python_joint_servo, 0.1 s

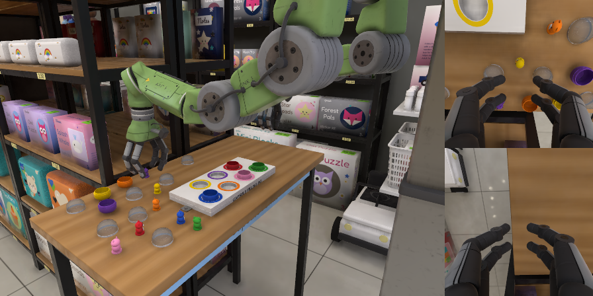R joints 28 -7 72 30 141 117 22, 482 -415 80, 0 0 -100, 0 100 0, 27, tips 18 -22 147, 18 21 147, -18 22 147, -18 -22 147. L joints -4 4 44 54 44 -124 -42, 558 161 68, 4 -1 -100, 0 100 -1, 45, tips 18 31 147, 18 -31 146, -18 -31 147, -18 31 147. Torso joints 779. Base. Camera -105 649 403, 59 -74 -33, -79 -62 -2
right.servo_j([0.497, -0.119, 1.260, 0.524, 2.455, 2.043, 0.385])
right.gripper.move(0.027)
right.move_thumb(0.018, -0.022, 0.147)
right.move_index(0.018, 0.021, 0.147)
right.move_middle(-0.018, 0.022, 0.147)
right.move_ring(-0.018, -0.022, 0.147)
left.servo_j([-0.073, 0.076, 0.764, 0.940, 0.761, -2.165, -0.738])
left.gripper.move(0.045)
left.move_thumb(0.018, 0.031, 0.147)
left.move_index(0.018, -0.031, 0.146)
left.move_middle(-0.018, -0.031, 0.147)
left.move_ring(-0.018, 0.031, 0.147)
torso.move(0.779)
base.move(0.000, 0.000, 0.000)

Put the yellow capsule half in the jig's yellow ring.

right.move_thumb(0.019, -0.022, 0.147)
right.move_index(0.018, 0.022, 0.147)
right.move_middle(-0.018, 0.021, 0.147)
left.servo_j([0.019, 0.188, 0.689, 0.876, 0.727, -2.113, -0.862])
left.move_thumb(0.018, 0.030, 0.147)
left.move_middle(-0.018, -0.030, 0.147)
left.move_ring(-0.018, 0.031, 0.146)
